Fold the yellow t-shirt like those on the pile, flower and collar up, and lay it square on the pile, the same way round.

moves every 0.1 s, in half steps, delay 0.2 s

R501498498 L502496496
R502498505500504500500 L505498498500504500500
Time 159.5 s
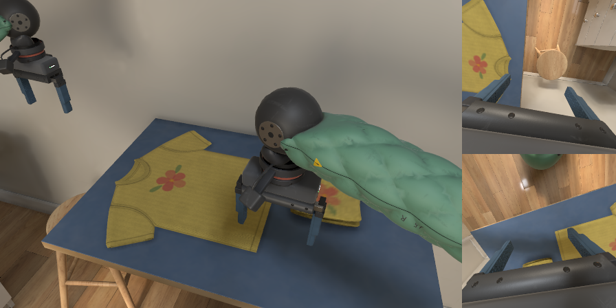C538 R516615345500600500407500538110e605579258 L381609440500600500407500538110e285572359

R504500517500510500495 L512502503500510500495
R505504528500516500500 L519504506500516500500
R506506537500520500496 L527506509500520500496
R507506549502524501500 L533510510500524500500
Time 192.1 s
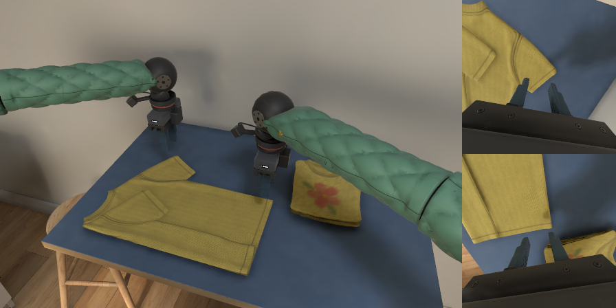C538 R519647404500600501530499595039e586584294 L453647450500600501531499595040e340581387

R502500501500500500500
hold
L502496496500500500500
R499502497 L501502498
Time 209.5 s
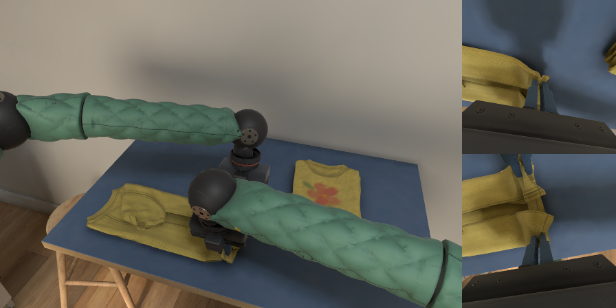C538 R493655365508598520595499470006e594598286 L502656395495598480595498469007e380588391

R460444513496502489500 L458444512496500489500
R453444512497500488500 L455446513497500488500
R451446514497500488500 L452448514497500488500
R447454516497500488500 L448452515497500488500e444502498
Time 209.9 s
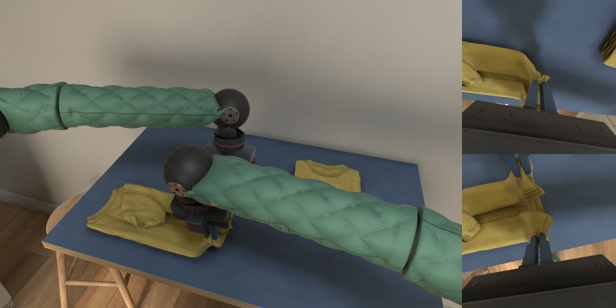C538 R486645368514597517595491469006e587591294 L495645398501597478595492469007e370585391

R447462516495500487500 L445460516495500487500e442506497
R443466517496500485500 L445464517495500487500e439510495
R440470518496500485500e424444554 L442470519495500487500
R437478519496500485500e418428549 L440478518496500485500
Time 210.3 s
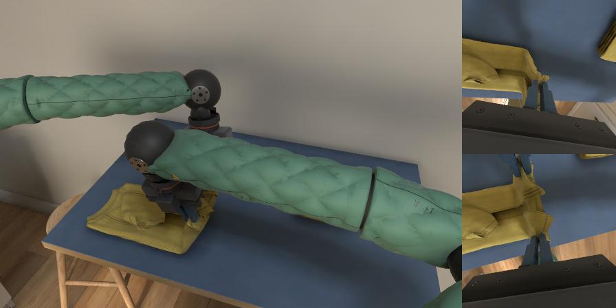C538 R475636372523596514594482470006e575583306 L484636401510596475594482470007e356584390

R437478519496500485500e417438547 L437480521496500485500
R436488518496500485500e409440545 L437488521496500485500
R437496519497500488500e408448541 L439498520495500487500
R439504520497500488500e409458539 L440506518495500487500
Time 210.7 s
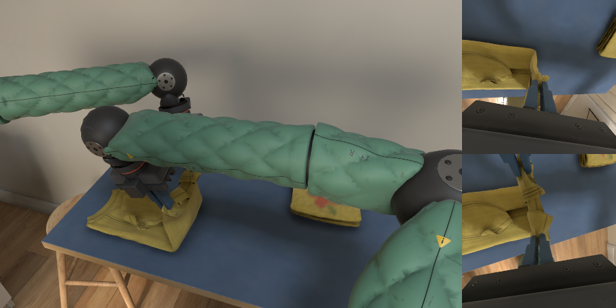C538 R461632376534594511591470471006e559569316 L471631406520594472591471470007e340587388

R440512518495500487500e401460538 L440512518495500487500
R440518518496500485500e400472540 L439516520496500485500
R442520519497500486500 L440520518496500485500
R445526517497500488500e412506538 L443526517495500487500
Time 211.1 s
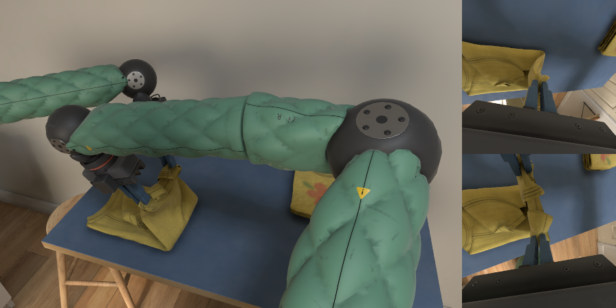C538 R448634381543590507587460472006e539557324 L458634410530590469588461472007e325592385

R448532515498500490500e405490529 L447534516496500489500
R451536514498498490500e407496528 L452536516498500490500
R451538512498498490500 L453540512498500490500
R456542511498500490500 L458542512498500490500
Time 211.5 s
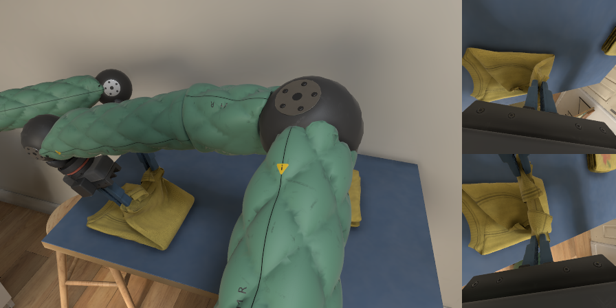C538 R438639384550586505584453473006e520553330 L447639414537586466584453473007e312599380

R465542511499500493500 L465540511497500492500
R470538509498500495500 L470536509498500495500
R475534507498500495500 L475534507498500495500
R479530504500500496500 L479530504500500496500e486516492
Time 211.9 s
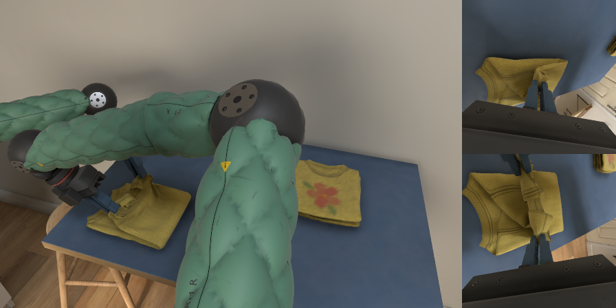C538 R428649388556583504580446474006e505556335 L437649417543583464580446474007e304606376

R483528504500500496500 L483528504500500496500
R487522501 L488522503
R491518501501500498500 L490518502499500497500
R494510499 L494510499
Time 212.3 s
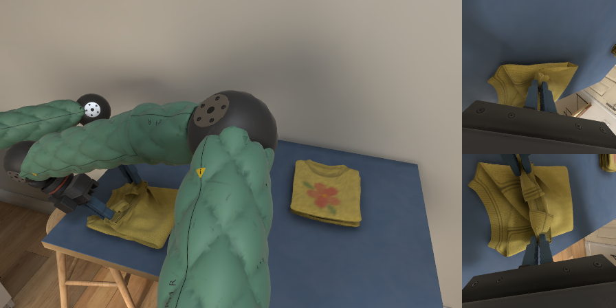C538 R423656389559580502578443475006e498562338 L433656419546581463578444474007e300609374

hold
hold
hold
hold
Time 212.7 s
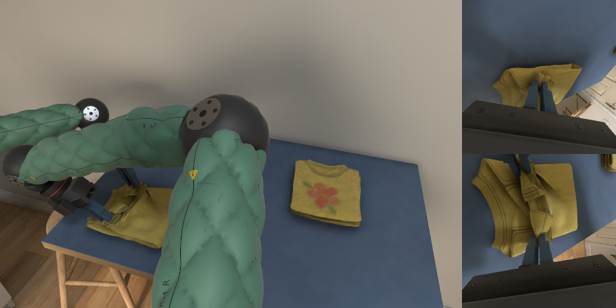C538 R422658390560580503578443475006e495563339 L432658419547580463578443475007e299610373

hold
R503498497 L503496497
hold
hold
R502496496
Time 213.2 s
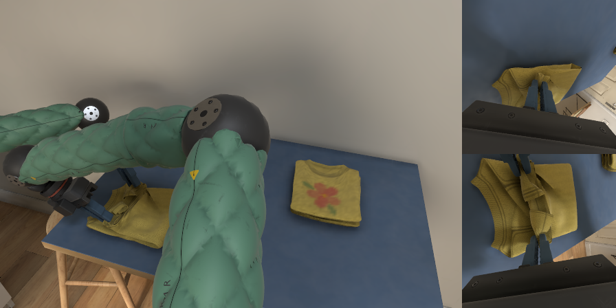C538 R422658390560580503578443475006e496563339 L432658419547580463578443475007e299610373

hold
R502496496500500500510 L502496496500500500509
R503496497 L503494497
R504492495500500500524 L505492498500500500523
R506490496 L508488497
R506486496500500500506 L506486496500500500506
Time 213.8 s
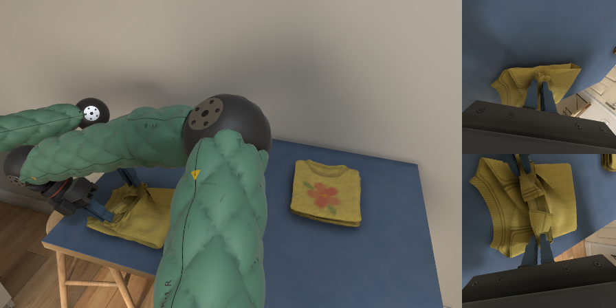C538 R423658389560580503578443475016e496563339 L432658419547580463578443475016e299610373

R502486496 L501484498
R495484496 L495484502
R486482498 L489482506
R478478499500500500504 L483480510500500500504
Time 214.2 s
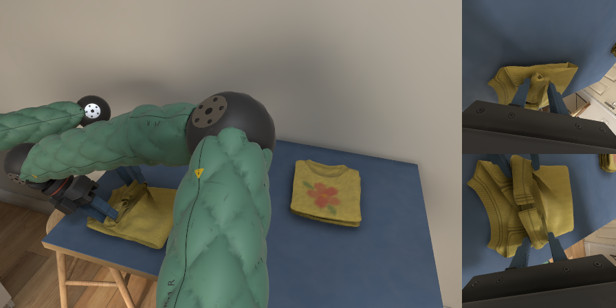C538 R424656389560580503578443475036e497562338 L433656419547580463578443475036e300610374

R471474501 L476476511
R470470500 L473472512
R472468499 L476466511e498490499
R475468498 L482466512
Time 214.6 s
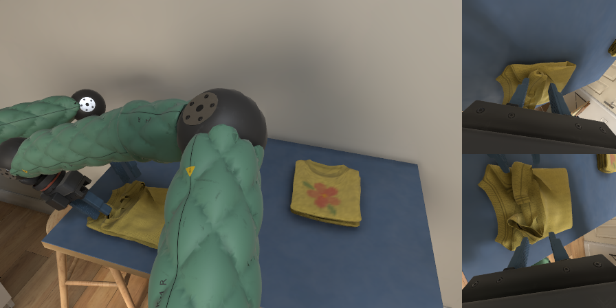C538 R419652389560580503578443475040e493561338 L429652421547580463578443475040e298609373

R486478498 L489476506
R494490498 L497490501
hold
hold
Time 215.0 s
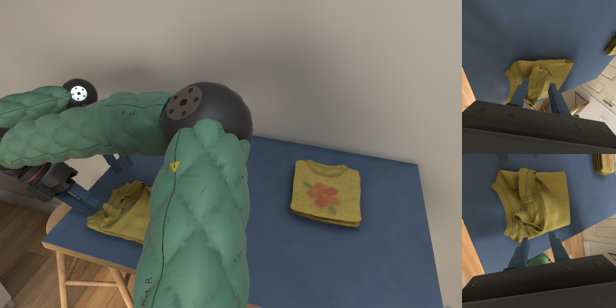C538 R414647389560580503578443475040e490559338 L425647424547580463578442475040e296607372

hold
R504486500502500505505 L499486493504498506505
R506474501505500513512 L500474489505498513512
R512464503507500520500 L505464485507500520500
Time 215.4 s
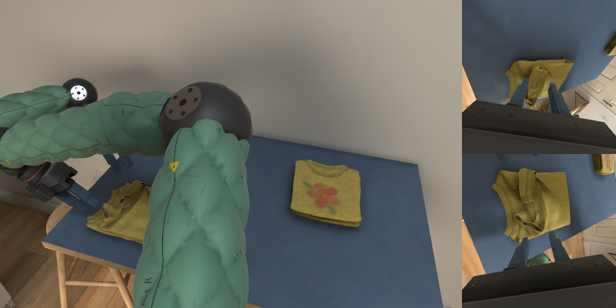C538 R414647390560580502578443475040e489559338 L425647424547580462578443475040e296607372

R516462503507500525503 L512462483509502525503
R524468500509500530500 L521468483509500530500e542464523
R533474495512500533500e594508484 L529472482512500533500e559458530
R548480486513500536500 L545476480512500538500e577460538
